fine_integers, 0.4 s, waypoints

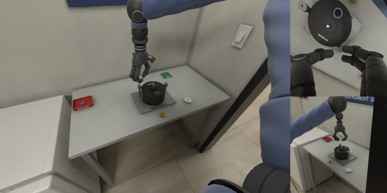R 725 -139 162, 0 -1 -100, -66 75 0, 20, tips 0 -25 157, 15 18 160, -15 19 160. Base. Head -13 43. Camera 138 -22 570, 71 -17 -68, -23 -97 0
72519,-13915,16192,11167,-29337,91,2043,0,-2459,15720,1517,1757,15993,-1517,1911,15986,0,0,0,-2349,7419

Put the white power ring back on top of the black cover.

69559,-23064,16360,13760,-28186,-36,5487,0,-3859,16300,1517,3857,16593,-1517,3811,16586,-12,7,1,-2345,7419
